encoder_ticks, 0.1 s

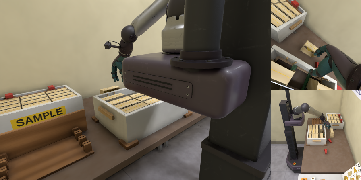R joints 61 61 63 122 66 -39 -103, 486 -44 953, -11 0 -99, 99 -2 -11, 54, tips 15 11 125, 23 80 126, 7 81 125, -10 40 66, -21 39 59. Torso joints 796. Base. Camera -186 383 1145, 75 -59 -31, -63 -78 -5
2740,2746,2760,3431,2794,1602,880,54,15,11,125,23,80,126,7,81,125,-10,40,66,-21,39,59,796,0,0,2048

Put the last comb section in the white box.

2672,2844,2743,3334,2634,1586,960,48,15,15,125,23,78,126,7,79,125,-11,40,66,-21,40,60,797,0,0,2048
